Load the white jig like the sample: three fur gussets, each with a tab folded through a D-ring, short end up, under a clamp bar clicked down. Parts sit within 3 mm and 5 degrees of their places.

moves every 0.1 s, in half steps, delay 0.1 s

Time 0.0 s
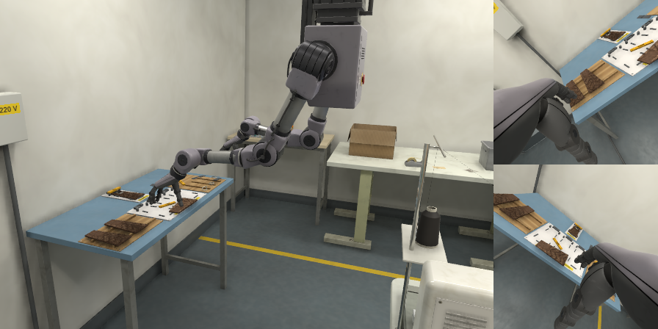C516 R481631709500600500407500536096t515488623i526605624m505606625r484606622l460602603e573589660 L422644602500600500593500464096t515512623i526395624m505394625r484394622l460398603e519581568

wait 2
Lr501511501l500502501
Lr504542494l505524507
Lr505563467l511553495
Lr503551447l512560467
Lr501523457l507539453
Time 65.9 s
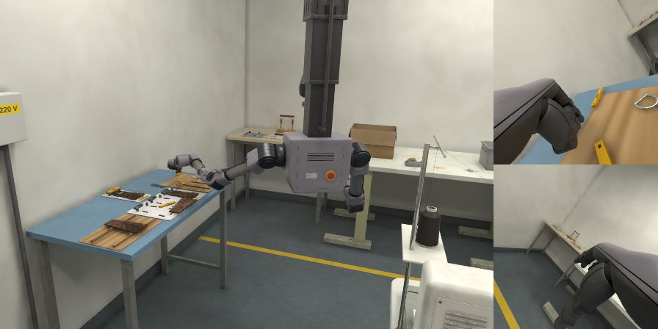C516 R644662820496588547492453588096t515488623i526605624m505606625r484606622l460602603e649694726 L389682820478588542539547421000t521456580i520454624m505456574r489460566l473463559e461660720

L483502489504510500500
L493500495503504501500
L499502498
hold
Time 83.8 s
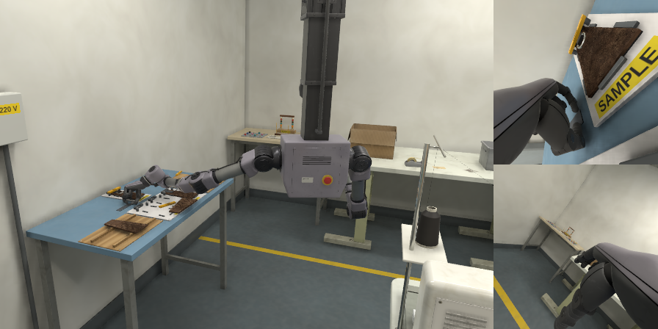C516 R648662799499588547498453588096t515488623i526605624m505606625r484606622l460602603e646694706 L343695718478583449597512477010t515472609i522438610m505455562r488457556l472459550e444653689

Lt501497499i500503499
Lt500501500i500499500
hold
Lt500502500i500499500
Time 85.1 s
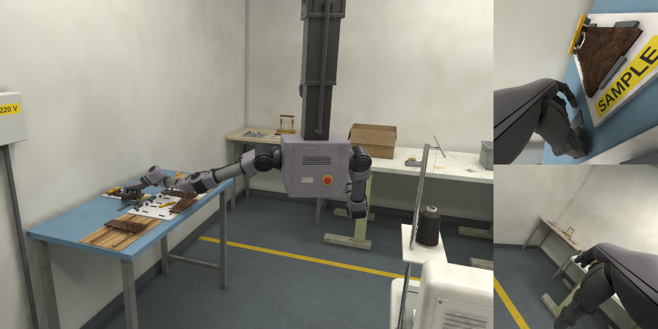C516 R648662799499588547498453588096t515488623i526605624m505606625r484606622l460602603e646694706 L343695718478583450597512477023t516480608i523428610m505457572r489459564l473461557e444653689

L499452498t500498500l500501502
L500454500
L500468500
L500484500
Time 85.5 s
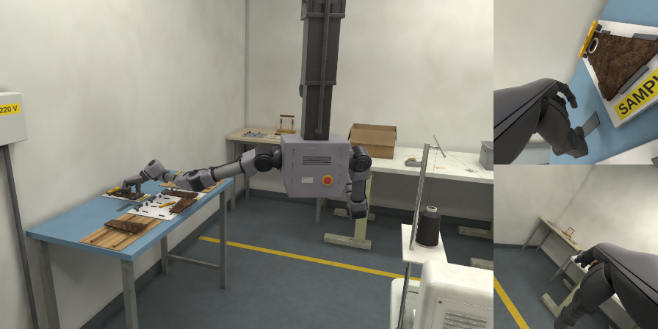C516 R648662799499588547498453588096t515488623i526605624m505606625r484606622l460602603e646694706 L343686718477583449597512477022t516479608i523429610m505456574r489460565l473462560e441649684

L500494500
hold
hold
hold
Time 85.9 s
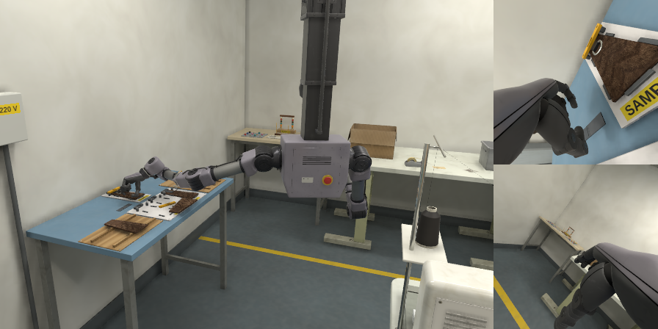C516 R648662799499588547498453588096t515488623i526605624m505606625r484606622l460602603e646694705 L343684718478583449597512477021t516479608i523429610m505456574r489460565l473462560e440647684

Lt499501503i500496505m500500504
Lt499510512i501486513m500495522
Lt499523516i502474515m500477542r500500501
Lt500528511i502475509m500446544
Lt500523503i502481501m500444528
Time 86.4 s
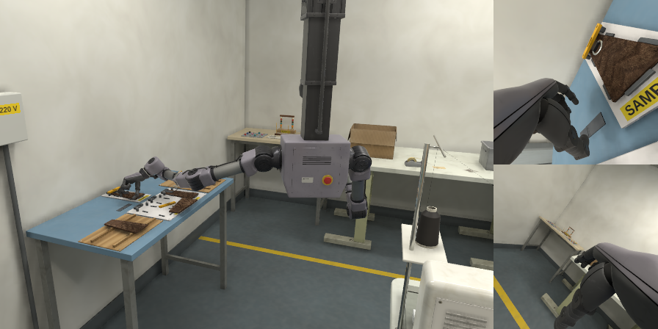C516 R648662799499588547498453588096t515488623i526605624m505606625r484606622l460602603e646694706 L343684718478583449597512477054t515494623i525407625m505445608r489460566l473462560e440647684

Lm500463508
Lm500483500
hold
hold
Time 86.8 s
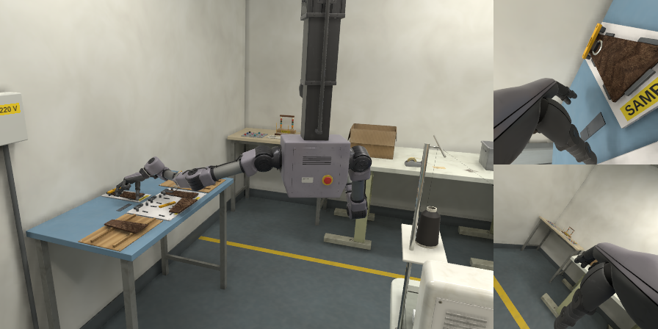C516 R648662799499588547498453588096t515488623i526605624m505606625r484606622l460602603e646694706 L343684718478583449597512477096t515511623i526394624m505395625r489460566l473462560e440647684

L505488506502502499500t500493501i500503501m500505500
L512476519504506498500t500490501i499507501m500510500
L522480543505512497500t500489501i499510501m500511500
L538492568511518494500t500490500i499510500m500511500
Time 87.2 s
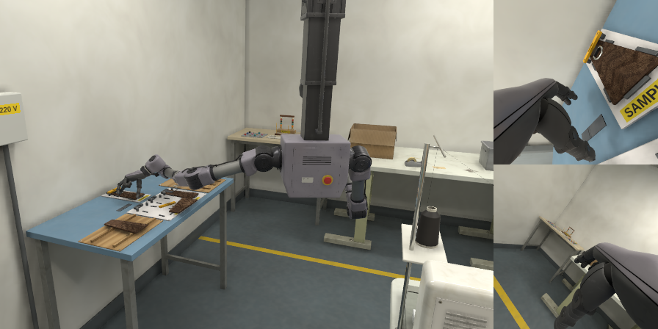C516 R648662799499588547498453588096t515488623i526605624m505606625r484606622l460602603e646694706 L345681721477584452596512474088t515504624i525400626m505401625r489460566l473462560e439645681

L552498581514520493500t500490500i499510500m500510500
L559498587514522493500t500489500i499510500m500511500
L562498585513524491500t500489500i499510500m500511500
L567498580514524488500t500488500i499510500m500511500
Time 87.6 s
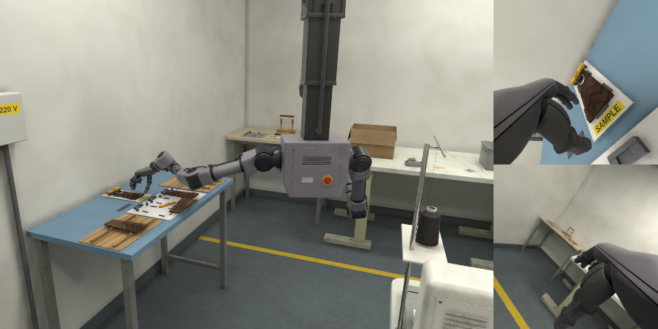C516 R648662799499588547498453588096t515488623i526605624m505606625r484606622l460602603e646694706 L356680739474590464591510461063t515491624i524413626m505414626r489460566l473462560e439645680

L573498579514524488500t500489500i499511500m500511500
L573498575512524489500t500491500i499511500m500511500
L578498572512524489500t500493500i499510500m500505500
L582500570510522488500t500497500i500505500m500505500
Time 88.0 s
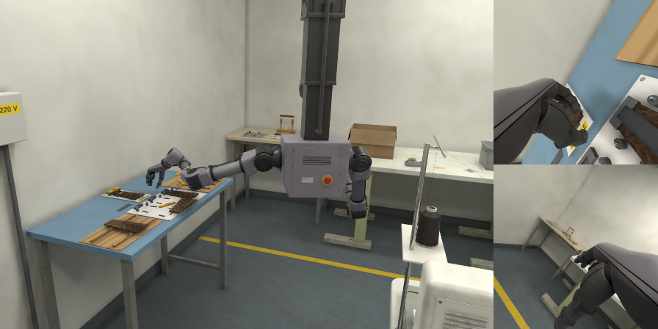C516 R648662799499588547498453588096t515488623i526605624m505606625r484606622l460602603e646694706 L372680757476594477583508445037t515479625i523426626m505428626r489460566l473462560e439646680

L583500563510520488500t500501500i500501500m500501500
L584498562510522488500t501494499i500504499m500505499r500500499l500500499
L586498557508522489500t500499500i500502500m500501500l500501500
L588500556507520487500t500495499i500503499m500503499
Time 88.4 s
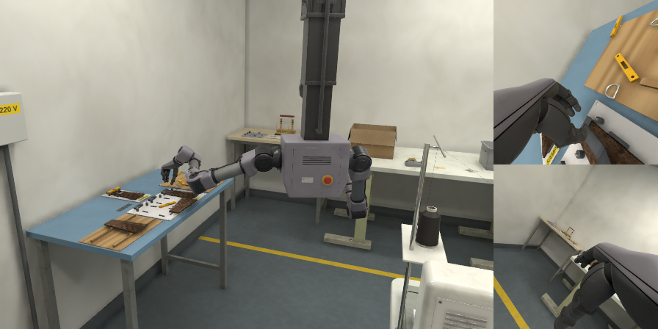C516 R648662799499588547498453588096t515488623i526605624m505606625r484606622l460602603e646694706 L391680771481597487574505433028t515475624i522431625m505432625r489460566l473462559e442652683

L591500554507520487500t500501500i500499500m500499500
L593500553507520487500r500500501
L592500547505520488500l500499500
L597500547505520488500
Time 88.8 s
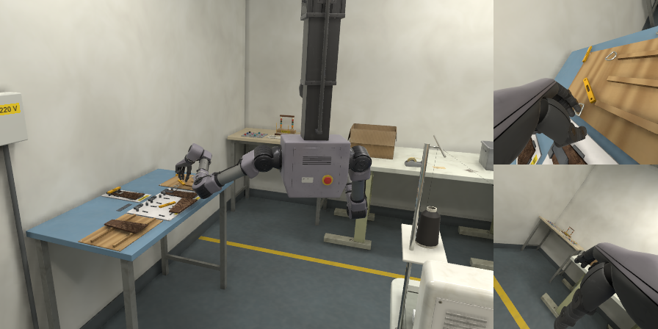C516 R648662799499588547498453588096t515488623i526605624m505606625r484606622l460602603e646694706 L411680783488599495563503422028t515474624i522431625m505432625r489460566l473463560e448660690

L593500544505518488500
L589500541503516489500
L578498533502514490500
L563500526503512492500
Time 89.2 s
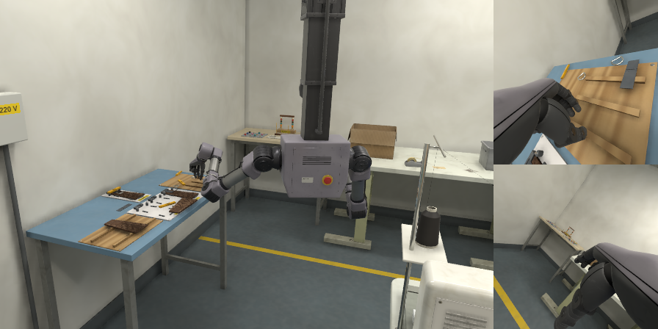C516 R648662799499588547498453588096t515488623i526605624m505606625r484606622l460602603e646694706 L432680792496600499552501415029t515475624i522431625m505431625r489460566l473462560e457668699

L543500518502510495500
L529500512500506496500
L514500506
L504500503
